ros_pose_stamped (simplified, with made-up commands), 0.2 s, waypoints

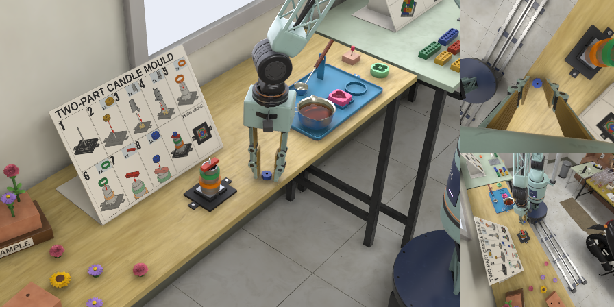R 679 159 29, 0 0 -100, 99 -16 0, 41. Camera 658 1598 1253, 6 -77 -63, -100 -9 0
pose: {position: {x: 0.6794, y: 0.1591, z: 0.0288}, orientation: {x: -0.761, y: -0.649, z: 0.000, w: 0.000}}
gripper: {position: 0.0406}

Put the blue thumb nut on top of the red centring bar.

pose: {position: {x: 0.6793, y: 0.1591, z: 0.0288}, orientation: {x: -0.761, y: -0.649, z: 0.000, w: 0.000}}
gripper: {position: 0.0205}
